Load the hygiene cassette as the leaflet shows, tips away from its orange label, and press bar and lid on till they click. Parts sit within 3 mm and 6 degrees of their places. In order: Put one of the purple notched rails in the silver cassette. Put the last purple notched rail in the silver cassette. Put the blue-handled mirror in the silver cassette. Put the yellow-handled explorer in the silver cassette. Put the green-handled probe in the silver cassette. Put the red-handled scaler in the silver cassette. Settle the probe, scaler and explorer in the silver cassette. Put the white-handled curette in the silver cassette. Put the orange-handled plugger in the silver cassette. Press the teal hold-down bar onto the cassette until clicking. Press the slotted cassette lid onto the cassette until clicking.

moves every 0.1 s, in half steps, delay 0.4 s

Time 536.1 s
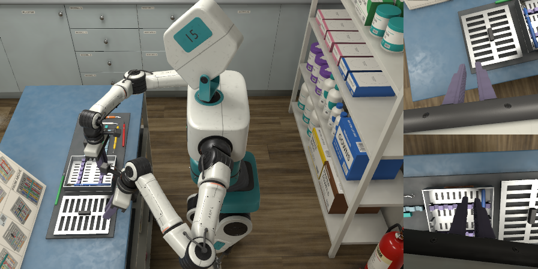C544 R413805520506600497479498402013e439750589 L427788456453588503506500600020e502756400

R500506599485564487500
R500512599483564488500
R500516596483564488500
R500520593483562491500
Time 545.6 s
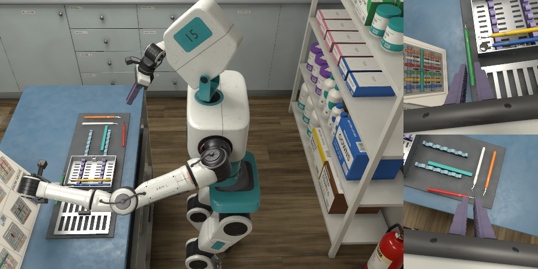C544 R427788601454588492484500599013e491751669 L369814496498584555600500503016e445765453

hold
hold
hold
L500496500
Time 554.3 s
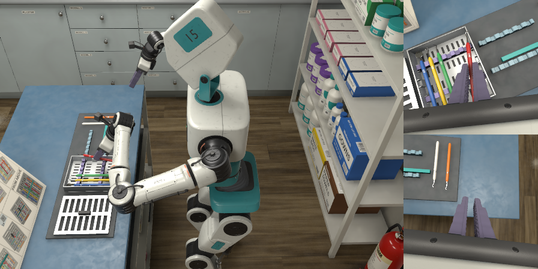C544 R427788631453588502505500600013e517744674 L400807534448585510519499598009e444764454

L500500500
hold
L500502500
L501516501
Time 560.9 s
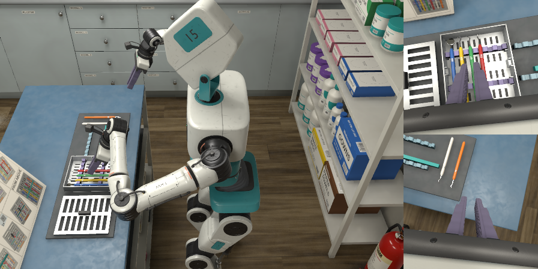C544 R424788628458590491478499598018e515745674 L398806519450587499499500600013e446765448

R468508472510418493500 L555474410499508496500
R467512471511416495500 L555474410499510496500
R467516471514416498500 L554474411499508496500
R468516472514416500500 L555474413499508496500
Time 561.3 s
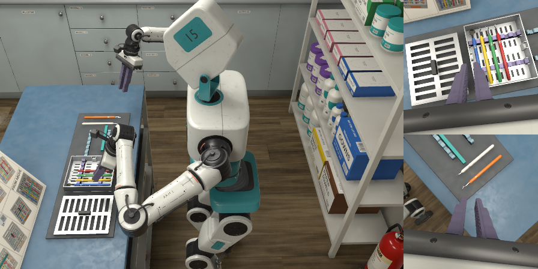C544 R417789622476594475426499568018e499750672 L409797501450587503505500600013e455760431

R468520472516414502500 L548478425500508497500
R467522471514414503500e436488450 L534484446500506497500
R464526471513414505500e442478450 L519490468
R463528472511414509500e453476456 L507496487
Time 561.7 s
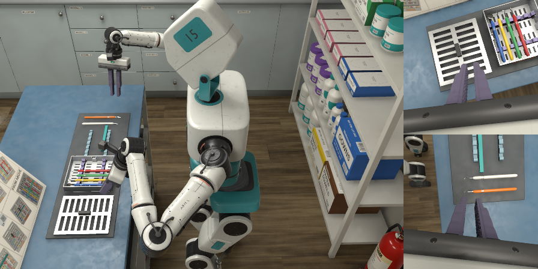C544 R408792615499597475400499502018e474753660 L422790479452588506513500599013e479755408

R465530472511412512500e463488461
R465532472510412513500e469496464
R466534469507412513500
R467534471505414511500
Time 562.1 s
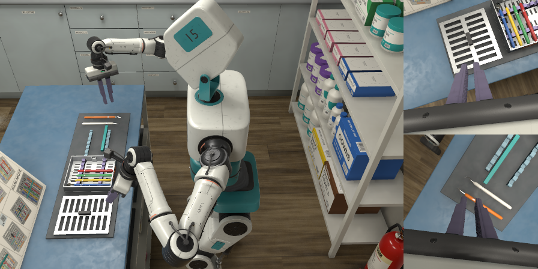C544 R402797609509599486416500446018e463751652 L427788471454588508516500599013e490752403

R471530475505426511500
R478522482501446510500
R488514490500468506500
R496506496500486503500
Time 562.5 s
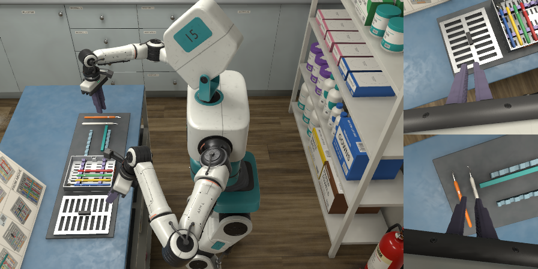C544 R393805602505600498475499403018e454750641 L427788471454588507515500599013e491752403

hold
hold
hold
R499522501
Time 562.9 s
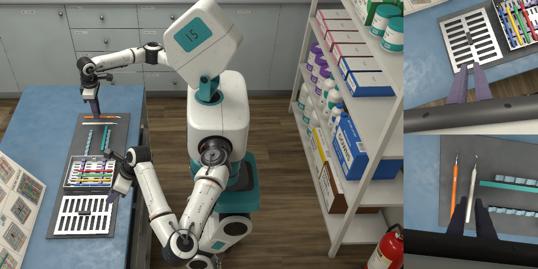C544 R390808600500600500503500400018e453751640 L427788471454588507515500599013e491752403

R497542500
R497544500
R500532500
R500526500
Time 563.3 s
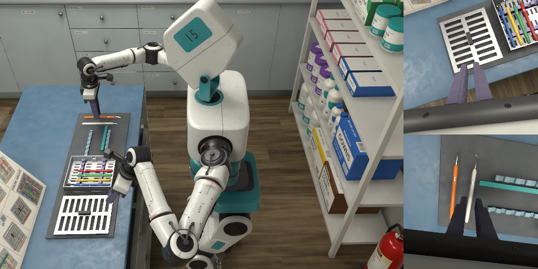C544 R390809600500600500503500400018e453751640 L427788471454588507515500599013e491752403

R500524500500500500482
R500514500
R500504500
hold
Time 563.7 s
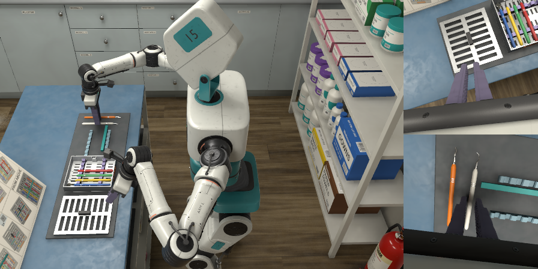C544 R390817600500600500503500400018e453755640 L427788471454588507515500599013e491752403

hold
hold
R500496500
R500478500
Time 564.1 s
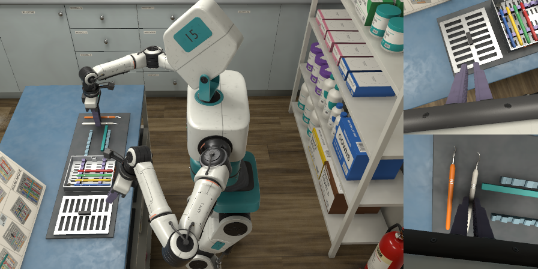C544 R390820600500600500503500400009e453756640 L427788471454588507515500599013e491752403

R500456497500504500500
R500442489500516500500
R505444476500530500500
R505464459500554500500
R507486444500576500500
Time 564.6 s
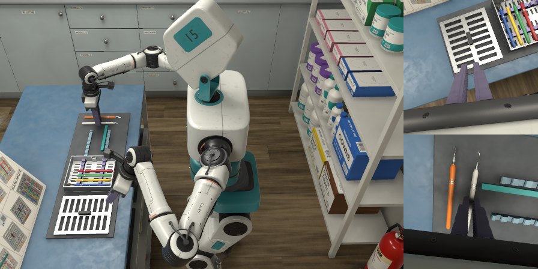C544 R390817600500600500503500400009e453754640 L427788471454588507515500599013e491752403

R509496437501584499500
R509498437500584500500
R508498438499584501500
R509498439499584501500
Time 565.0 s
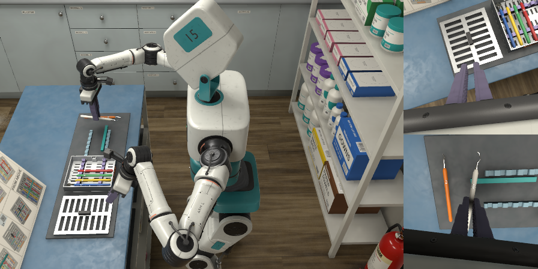C544 R391807593500600500471500404009e450751636 L427788471454588507515500599013e491752403

R509498439499584499500
R508500438499584499500
R508502438500584500500
R509502437500586500500
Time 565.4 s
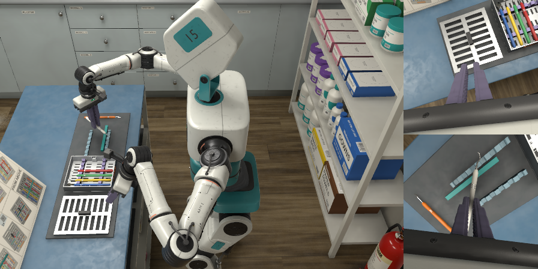C544 R392806581500600500424500435009e447751630 L427788471454588507515500599013e490752403

R510502438499586501500
R509504439499584501500
R508506438500584500500
R509506437500584500500
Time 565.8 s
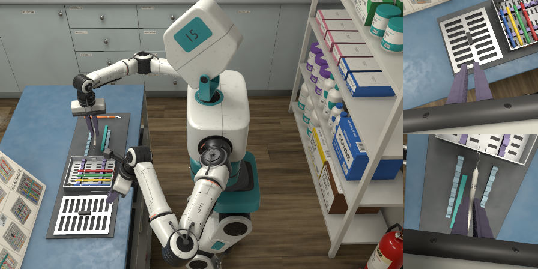C544 R394806567500600500400500493009e444752621 L427788471454588507515500599013e490752403

R510506438500584500500
R509506439500584500500
R507506441500582500500
R507506444499578501500
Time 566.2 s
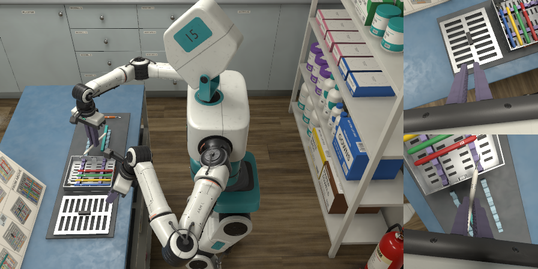C544 R396807553500600500416500555009e441753612 L427788471454588507515500599013e490752403

R506504456499560501500
R504502472500540500500
R502502487500520500500
R502500496
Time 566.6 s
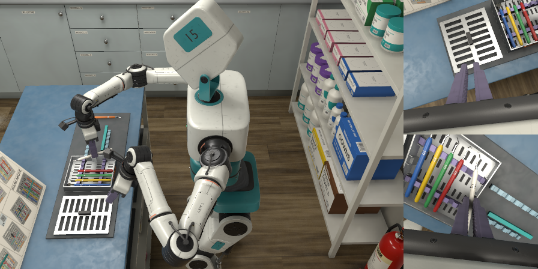C544 R398809539501600500465500594009e439754600 L427788471454588507515500599013e490752403

R500500500
R500500500500500500500
R500502500
R500514500
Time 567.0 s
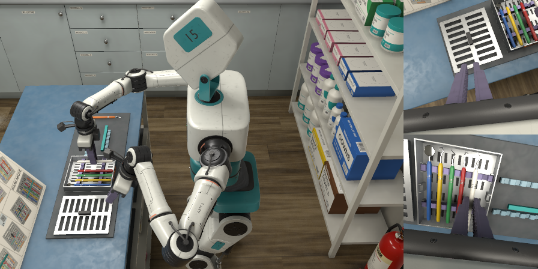C544 R399809533500600500497500600009e439754595 L427788471454588507515500599013e490752403

R500526500
R500526500
R500522500
R501518499
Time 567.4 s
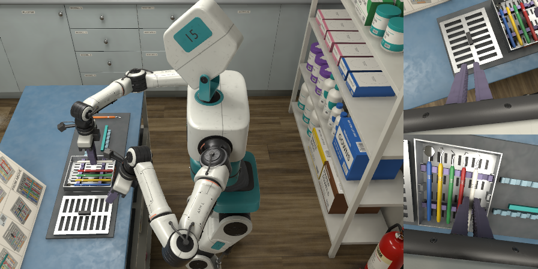C544 R399810532500600500498500600009e439754595 L427788471454588507515500599013e491752403

R500514500
hold
R500502500
hold
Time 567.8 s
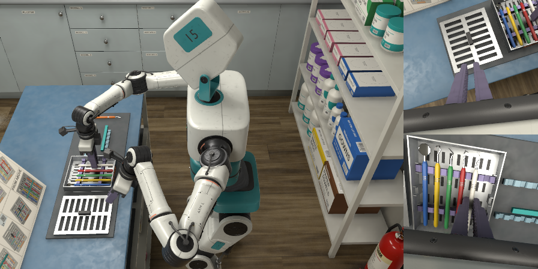C544 R399815532500600500498500600009e440757595 L427788471454588507515500599013e491752403

hold
R500502500500500500510
R500500500500500500504
hold
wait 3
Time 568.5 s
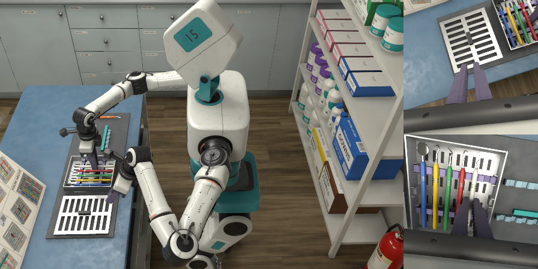C544 R399816532500600500498500600009e440758595 L427788471454588507515500599013e491752403

R500488500
R500466500
R495452518
R484454550
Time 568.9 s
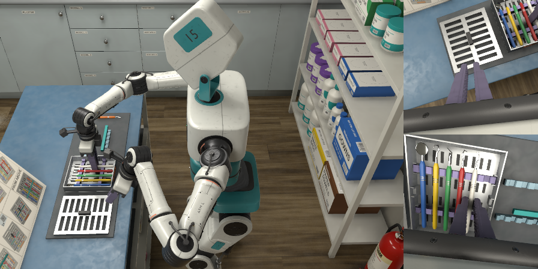C544 R399817532500600500498500600013e440758595 L427788471454588507515500599013e491752403

R475466578 L500500500
R473478591
R473484597501500499505
R472488598e510500557
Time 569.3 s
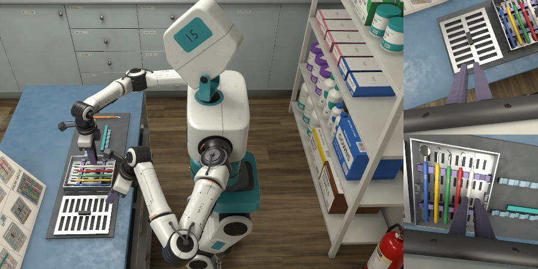C544 R398809535500600500498500600013e439755596 L427788471454588507515500599013e491752403

R472492598
R470496600
R470500600
R470504597
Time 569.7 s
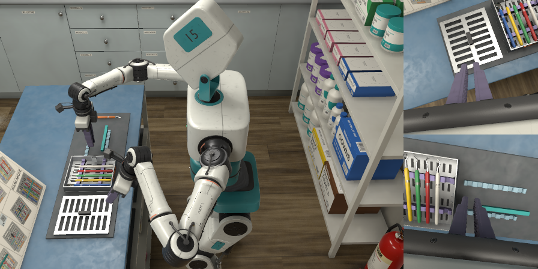C544 R392804556500600500498500600013e440752610 L427788471454588507515500599013e491752402

R470508597
R470512597500498500500
R472516595
R473516594
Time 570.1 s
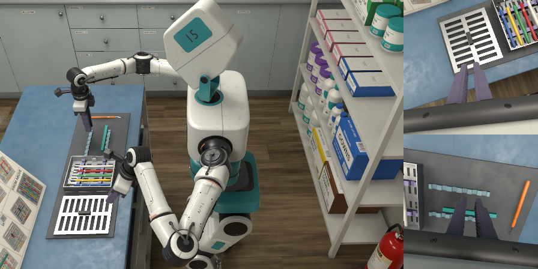C544 R386804578500600500498500600018e444752621 L427788471454588507515500599013e491752402

R476514580
R483508557
R489504532
R495502513
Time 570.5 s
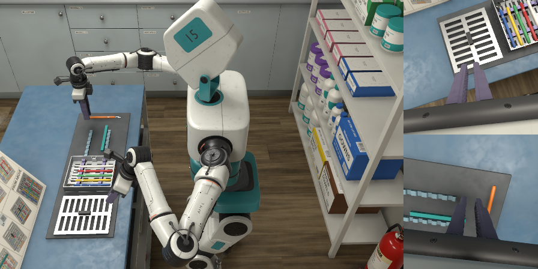C544 R380806599501600499497501600018e447752629 L427788471454588507515500599013e491752402

hold
hold
R500522497
R501542499
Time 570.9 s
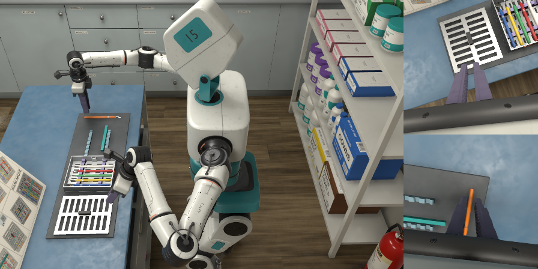C544 R377808610501600499497501600018e448751631 L427788471454588507515500599013e491752402

R501544499
R500532500
R500526500
R500524500500500500482
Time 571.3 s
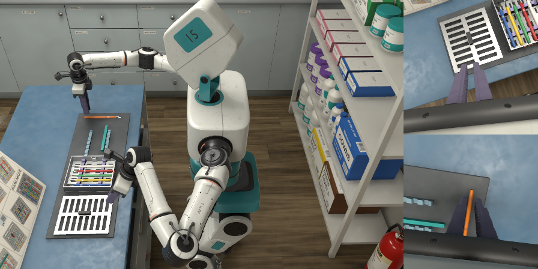C544 R377813610500600500497500600018e448754632 L427788471454588507515500599013e491752402

R500514500
hold
hold
hold
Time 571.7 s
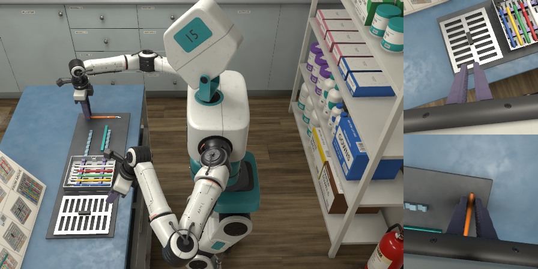C544 R377819610500600500497500600018e448757632 L427788471454588507515500599013e491752402

hold
R500496500
R500474500
R502450496500496500500
R509442483500480500500
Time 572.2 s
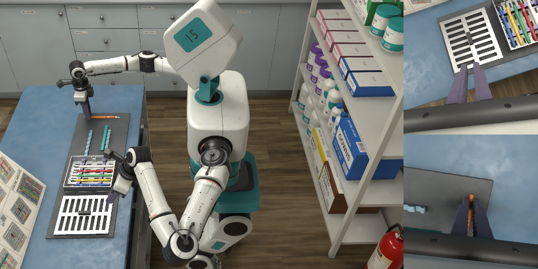C544 R377820610500600500497500600009e448757632 L427788471454588507515500599013e491752402

R518448467500458500500
R526468448500434500500
R535488435500418500500
R538496429499410499500
